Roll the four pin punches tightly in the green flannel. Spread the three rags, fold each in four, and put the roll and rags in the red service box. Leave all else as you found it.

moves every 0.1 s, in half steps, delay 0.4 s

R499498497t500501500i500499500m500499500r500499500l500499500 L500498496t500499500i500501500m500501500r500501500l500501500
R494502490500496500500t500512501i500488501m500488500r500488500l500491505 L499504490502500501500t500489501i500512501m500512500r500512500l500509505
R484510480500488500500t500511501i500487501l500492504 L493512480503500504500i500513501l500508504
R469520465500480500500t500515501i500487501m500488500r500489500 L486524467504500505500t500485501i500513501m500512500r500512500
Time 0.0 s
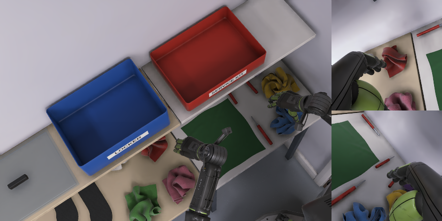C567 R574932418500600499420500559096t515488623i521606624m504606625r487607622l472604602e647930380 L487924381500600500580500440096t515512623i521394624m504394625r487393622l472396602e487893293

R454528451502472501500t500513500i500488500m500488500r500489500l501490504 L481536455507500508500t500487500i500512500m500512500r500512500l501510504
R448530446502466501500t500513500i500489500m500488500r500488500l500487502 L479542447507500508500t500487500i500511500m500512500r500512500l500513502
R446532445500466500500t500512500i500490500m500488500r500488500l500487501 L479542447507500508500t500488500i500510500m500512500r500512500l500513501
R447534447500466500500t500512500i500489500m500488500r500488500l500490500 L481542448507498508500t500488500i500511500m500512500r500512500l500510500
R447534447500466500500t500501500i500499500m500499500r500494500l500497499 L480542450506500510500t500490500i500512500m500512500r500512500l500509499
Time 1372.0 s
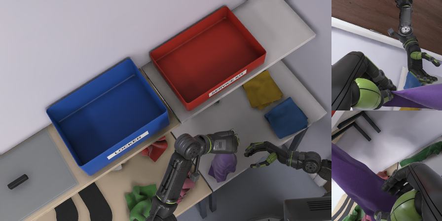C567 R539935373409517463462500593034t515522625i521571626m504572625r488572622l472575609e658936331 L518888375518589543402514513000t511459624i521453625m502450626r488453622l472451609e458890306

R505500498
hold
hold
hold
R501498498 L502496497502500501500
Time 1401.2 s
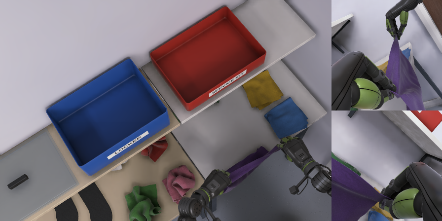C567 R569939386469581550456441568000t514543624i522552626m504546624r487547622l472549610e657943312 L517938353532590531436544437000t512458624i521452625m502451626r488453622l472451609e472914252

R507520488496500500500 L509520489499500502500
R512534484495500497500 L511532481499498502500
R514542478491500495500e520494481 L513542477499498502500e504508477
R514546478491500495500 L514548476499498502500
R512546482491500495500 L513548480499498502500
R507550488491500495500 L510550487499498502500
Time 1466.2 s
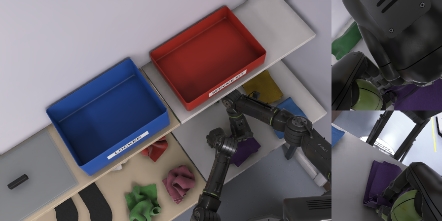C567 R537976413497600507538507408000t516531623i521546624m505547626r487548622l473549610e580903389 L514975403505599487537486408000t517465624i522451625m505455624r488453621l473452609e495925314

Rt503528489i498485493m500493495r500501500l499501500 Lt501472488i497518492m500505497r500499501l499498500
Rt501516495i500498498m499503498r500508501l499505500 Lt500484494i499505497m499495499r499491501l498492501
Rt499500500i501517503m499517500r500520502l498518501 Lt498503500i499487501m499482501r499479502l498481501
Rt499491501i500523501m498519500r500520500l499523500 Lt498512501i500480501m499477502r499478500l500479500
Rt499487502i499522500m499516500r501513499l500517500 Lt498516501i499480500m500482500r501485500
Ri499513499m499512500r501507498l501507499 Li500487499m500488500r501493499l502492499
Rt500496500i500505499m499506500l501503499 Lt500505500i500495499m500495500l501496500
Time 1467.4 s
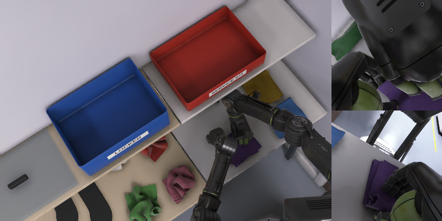C567 R537976413497600507538508408034t515522624i521572625m504571625r488571622l472572609e581903389 L514975403505599487537486408035t515478624i521428625m504429625r488429622l472427609e495925314

hold
hold
L499498497
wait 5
R503496495
hold
hold
hold
R498492499502500501500 L499490502501498498500
R495486502503500502500 L497482505
R494480506507500504500 L495476509502498501500
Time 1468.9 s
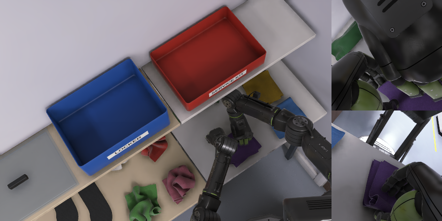C567 R537976413497600507538508408034t515522624i521571625m504571625r488571622l472573609e581903389 L514975403505599487537486408033t515477624i521429625m504429625r488429622l472427609e495925314

R494474510511500504500 L492474514
R495472513511500504500 L491472516503500502500
R494472510511500504500 L493472512504500500500
R496470507511500504500 L493470508506500501500
R498468503510500506500 L495468504507500504500
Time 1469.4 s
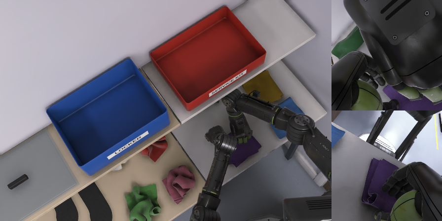C567 R536974414496599510538511408034t515522624i521571625m504571625r488571622l472573609e583902390 L514972405505599487538486408033t515477624i521429625m504429625r488429622l472427609e495924315

R500466500510500506500 L497466501507500504500
R503468495511500504500 L502468497508500502500
R503474495510500503500 L503474495506500501500
R501480494506500501500 L500480496505500503500
R500488496 L499488497
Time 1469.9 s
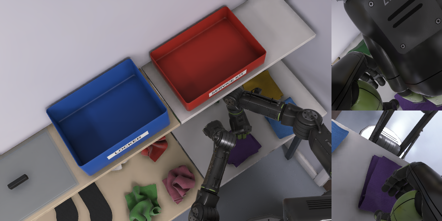C567 R534966418491598520537522410034t515522624i521571625m504571625r488571622l472573609e589900394 L512965409503600492538491408033t515477624i521429625m504429625r488429622l472427609e494922317

hold
hold
hold
hold
R499498497
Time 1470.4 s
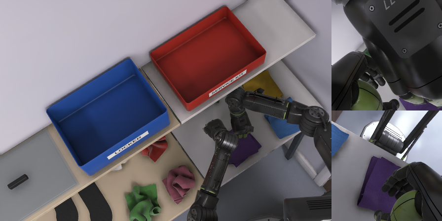C567 R534960417489596527536529411034t515522624i521571625m504571625r488571622l472573609e594899396 L512959408501600497538497408033t515477624i521429625m504429625r488429622l472427609e492922316

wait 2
R501498498500506500500 L495496493
R502496497497514501500 L491496488502498501500
R505496496496520500500e506496501 L488496484503498502500
R505496496496526500500 L487494482506498501500
R506496497496530500500 L484494480e478504481
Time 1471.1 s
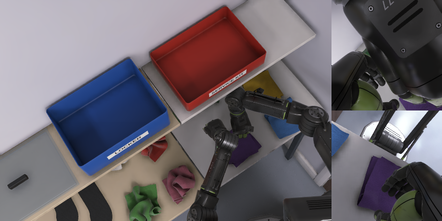C567 R534960417489596527536529411034t515522624i521571625m504571625r488571622l472573609e594899396 L512959408501600497538497408033t515477624i521429625m504429625r488429622l472427609e492922316

R507496495496530500500 L482494479503498502500
R506496497496530500500 L482494479505498503500
R506496497496530500500 L484496480505500503500
R506496497496530500500 L484494480505500503500
R506496497495528502500 L486494481504498500500
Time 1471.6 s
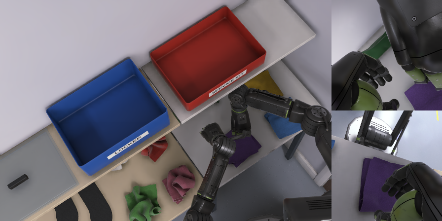C567 R536960417495597525514525404034t515522624i521571625m504571625r488571622l472573609e596899396 L508958404500600500540500408033t515477624i521429625m504429625r488429622l472427609e488924312

R505496496495528502500 L486496481504498500500
R504496497496530500500 L485494482503498502500
R503496499495530502500 L488494484503498502500
R501496498496526503500 L492496486503498502500
R501496498499516502500
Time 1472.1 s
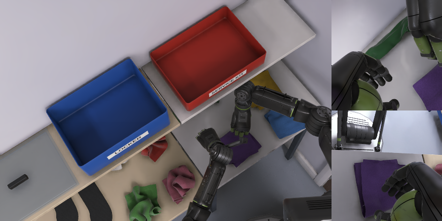C567 R538960417502598520487520403034t515522624i521571625m504571625r488571622l472573609e601901397 L504958399498600505541505409033t515477624i521429625m504429625r488429622l472427609e484926306

R501498498 L497496496
hold
hold
R499498497497512501500 L498496495502498501500
R499496497495526504500 L496494491
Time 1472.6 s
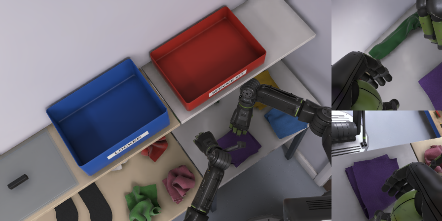C567 R538959417505599516466517407034t515522624i521571625m504571625r488571622l472573609e605902397 L502957397497600508542508410033t515477624i521429625m504429625r488429622l472427609e482927302

R498496499495530504500 L493496487503498502500
R500498500496530503500 L493496487503498502500
R500498500496530503500e518502501 L493496487502498501500
R500498500495528504500 L492494486502496501500
R500496500495528504500 L492494486503496502500
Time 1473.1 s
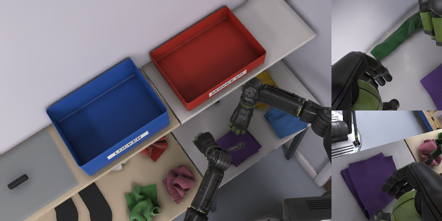C567 R538959417505599513454514412034t515522624i521571625m504571625r488571622l472573609e607903396 L501956396496600509543509410033t515477624i521429625m504429625r488429622l472427609e481927301

R500498500495530504500 L493496487
R500498500496530503500 L493496487502498501500
R498498499496530503500 L492494489503498502500
R498496499495530504500 L491494488503498502500
R500498500495528504500 L493496487502498501500
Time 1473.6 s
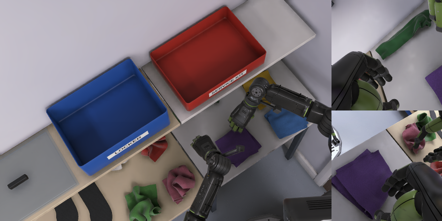C567 R538959417505600507431509428034t515522624i521571625m504571625r488571622l472573609e613905396 L499956393494599511545513412033t515477624i521429625m504429625r488429622l472427609e480928298

R500498500498522503500 L495496488502498501500
R501498498499516502500 L495498493
L497498496
hold
R499498497500500500500
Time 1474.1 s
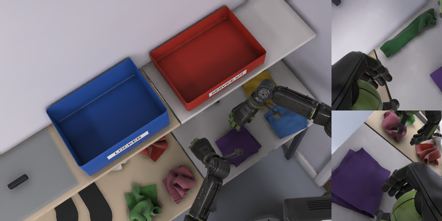C567 R537959417504600502415504447034t515522624i521571625m504571625r488571622l472573609e619907395 L497955390493599513547515413033t515477624i521429625m504429625r488429622l472427609e479929294

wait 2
Re492514493
Re486530483
Re480538478
Re479538477
Re475536475
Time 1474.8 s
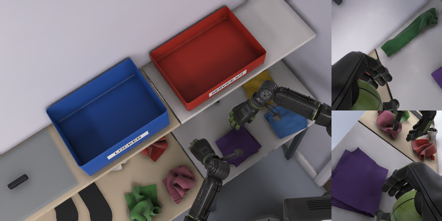C567 R537959417503600501411503454034t515522624i521571625m504571625r488571622l472573609e621908394 L496955390493599513547515413033t515477624i521429625m504429625r488429622l472427609e478929294

Re472534475
R501498498e469532473
Re467532473
Re470526476
hold
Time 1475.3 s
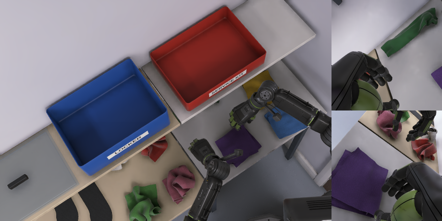C567 R537959417503600501411503454034t515522624i521571625m504571625r488571621l472573609e616917388 L496955390493599513547515413033t515477624i521429625m504429625r488429622l472427609e478929294

hold
hold
hold
R499498497500508500500t500493500i500507500m500507500r500507500l500507500 L498498495e494494499
R496498495500516500500 L497496494502498501500
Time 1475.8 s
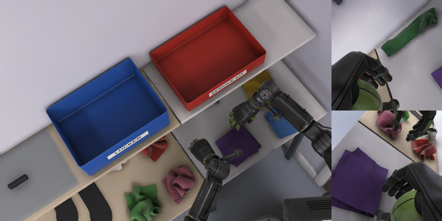C567 R537960417503600501411503454034t515522624i521571625m504571625r488571622l472573609e610925382 L496955390493599513547515413033t515477624i521429625m504429625r488429622l472427609e478929294

R491500495501524503500 L494496494
R490500494501530503500t500498500 L493498492
R490500494500534500500 L491496491502498501500
R490500494500534500500 L491494491
R490500494501534503500 L491494491502500501500
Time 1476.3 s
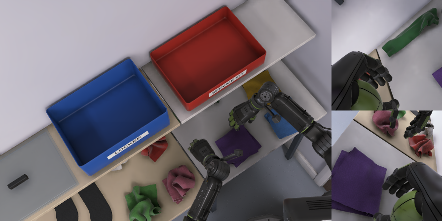C567 R537960417503600501409503459043t515518624i521576625m504576625r488576622l472579609e610925382 L496954389492599514547516413033t515477624i521429625m504429625r488429622l472427609e478928293

R490500494501534503500 L493496492502500501500
R491500495501534503500 L493496492502498501500
R491500495501532503500e493518476 L492496493502498501500
R490500494500532500500 L492496493502498501500
R489500496500534500500 L493496492
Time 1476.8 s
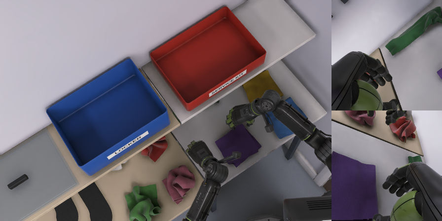C567 R534960416501600500400501492047t515516624i521578625m504578625r488578622l472580609e613930377 L493954387491598515548517414033t515477624i521429625m504429625r488429622l472427609e476928291

R490504494500534500500 L493496492502498501500
R490504494500534500500 L493496492
R490508494500534500500 L493496492502500501500
R489508496500532500500 L491496491502500501500
R490510494501532498500 L491496491502498501500
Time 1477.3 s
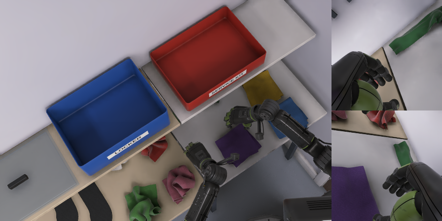C567 R531961415501600500403501524047t515516624i521578625m504578625r488578622l472580609e612935370 L491953386490598516549519415033t515477624i521429625m504429625r488429622l472427609e475928289

R490512494501534498500e485508487 L492494493
R489512496498534499500e492502498 L492494493502498501500
R489510496498534499500e494498503 L495494493
R490510497499532497500e491496504 L495496493502500501500
R491512495501530498500e491496504 L493496492502498501500
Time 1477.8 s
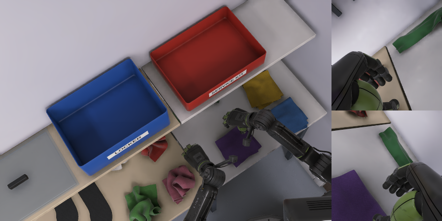C567 R528964414501600499416501554047t515516624i521578625m504578625r488578622l472580609e608939364 L489953384489598518550521416033t515477624i521429625m504429625r488429622l472427609e474928287

R491514495500526500500e493496508 L493496492502498501500
R495516497498522499500e496494511 L493496492
R497518498498514499500e499494511 L493496492502500501500
R498520499498508499500e501496507 L495496493502498501500
R501524498e502498501 L495496493502498501500
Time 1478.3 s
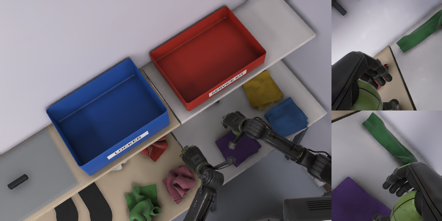C567 R525968413502600498436503577047t515516624i521578625m504578625r488578622l472580609e606938364 L487952382488597519551522417033t515477624i521429625m504429625r488429622l472427609e473928285

R503524499 L494496494502498501500
R501520498 L494496494
R501512498 L496496495502500501500
R501504498500500500500
hold
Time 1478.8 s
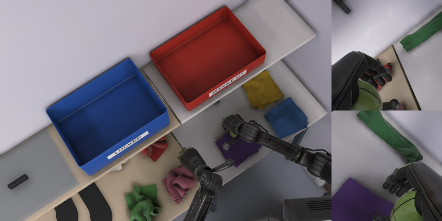C567 R524973413503600496444505583047t515516624i521578625m504578625r488578622l472580609e606937366 L485951381488597520552524418033t515477624i521429625m504429625r488429622l472427609e472928282

hold
hold
hold
hold
R502498501
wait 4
R501500498
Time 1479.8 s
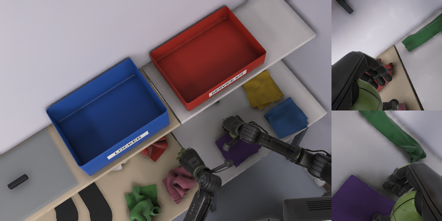C567 R524977413503600496444505582047t515516624i521578625m504578625r488578622l472580609e606938365 L484951380487597521552525418033t515477624i521429625m504429625r488429622l472427609e471928281

hold
R501500498
R501502498
hold
R503500499
R503500499
hold
R501500498
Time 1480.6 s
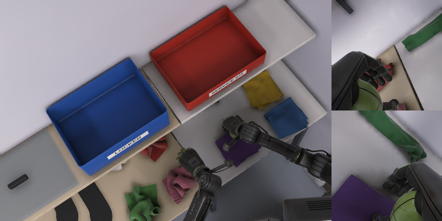C567 R524977413503600496444505582047t515516624i521578625m504578625r488578622l472580609e606938365 L484951380487597521552525418033t515477624i521429625m504429625r488429622l472427609e471928281

R501500498
hold
hold
R501498498
R501500498
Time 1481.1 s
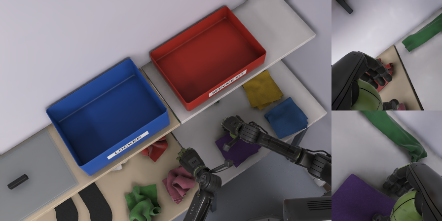C567 R524978413503600496444505582047t515516624i521578625m504578625r488578622l472580609e606938365 L484951380487597521552525418033t515477624i521429625m504429625r488429622l472427609e471928281

hold
R501500498
R501500498
hold
R501502498
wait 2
Rt500505500i500496500m500495500r500495500l500495500
hold
Rt500505500i500496500r500495500l500495500
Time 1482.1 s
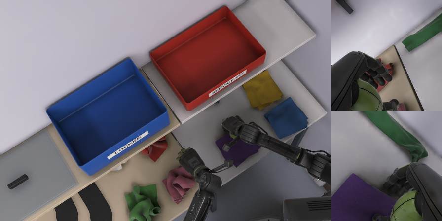C567 R524979413503600496444505582047t515516624i521578625m504578625r488578622l472580609e606938364 L484951380487597521552525418033t515477624i521429625m504429625r488429622l472427609e471928281

Rt500504500i500496500m500495500r500495500l500495500
Rt500504500i500496500m500495500r500495500l500495500
Rt500504500i500496500m500495500r500495500l500495500
Rt500504500i500496500m500495500r500495500l500495500
Rt500505500i500496500m500495500r500495500l500495500
Ri500496500m500495500r500495500l500495500
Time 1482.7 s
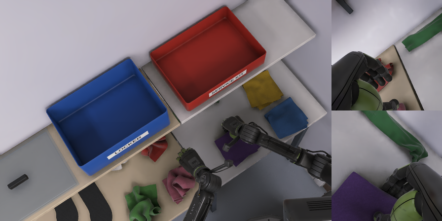C567 R524979413503600496444505582038t515520624i521574625m504572625r488572622l472574609e606938364 L484951380487597521552525418033t515477624i521429625m504429625r488429622l472427609e471928281

Rt501500500i500496500m500495500r500495500l500495500
R503500499i500496500m500495500r500495500l500495500
Ri500496500m500495500r500495500l500495500
Rt500499500i500495500m500495500r500495500l500495500
Ri500495500m500495500r500495500l500495500
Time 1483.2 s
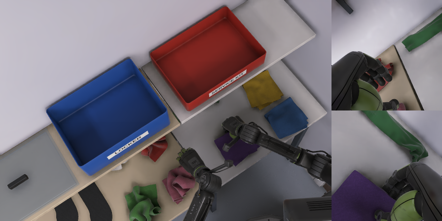C567 R524979413503600496444505582028t515523625i521568625m504564625r488564622l472566609e606938364 L484951380487597521552525418033t515477624i521429625m504429625r488429622l472427609e471928281

R501502498i500495500m500495500r500495500l500495500
Ri500495500m500495500r500495500l500495500
Ri500495500m500494500r500495500l500495500
Ri500495500m500494500r500495500l501495500
Ri500495500m500494499r500495500l501495500
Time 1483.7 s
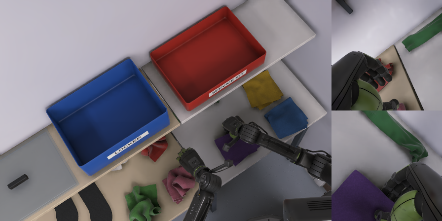C567 R524979413503600496444505582021t515523624i521561625m504557625r488557622l472559609e606938364 L484951380487597521552525418033t515477624i521429625m504429625r488429622l472427609e471928281

Ri500495500
Ri500494499
Ri500494499
Rt501511499i500496499m501497499
Rt502523495i499491496m501494497
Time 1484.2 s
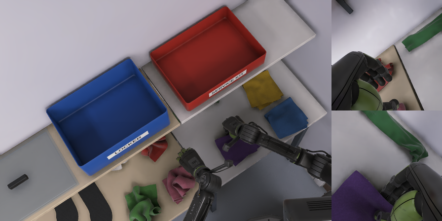C567 R524979413503600496444505582016t515522624i521555626m503550626r488550622l472552609e606938364 L484951380487597521552525418033t515477624i521429625m504429625r488429622l472427609e471928281

Rt503534490i499486494m501491496
Rt503532488i499485493m501491495
R504502497
R504502497t502529489i497485493
Ri499484492
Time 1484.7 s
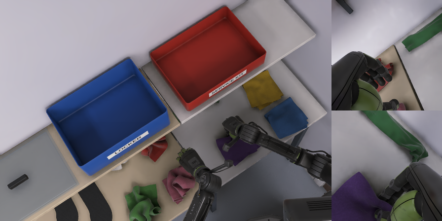C567 R524979413503600496444505582006t515527624i521548625m504547625r488547622l473549609e606938364 L484951380487597521552525418033t515477624i521429625m504429625r488429622l472427609e471928281

Ri499483492
Rt502529489
hold
Rt502529488
Rt502529488
hold
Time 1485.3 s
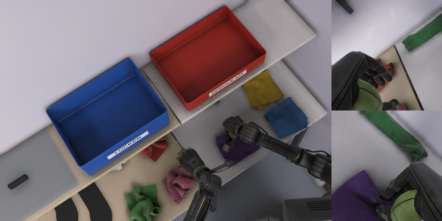C567 R524978413503600496444505582000t517533624i522549625m502547625r488547622l473549609e606938364 L484951380487597521552525418033t515477624i521429625m504429625r488429622l472427609e471928281

hold
hold
R501500498
hold
R501502498
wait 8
R502492497502500501500 L498496495
R504480493503500502500 L494494490500498500500
R505468491507500504500 L490494485
R508458491510500506500 L489492482502496501500
R506454490509500508500t501529488 L488492480
R506452490509500508500 L487492479
R504454489509500505500 L485492482500496500500
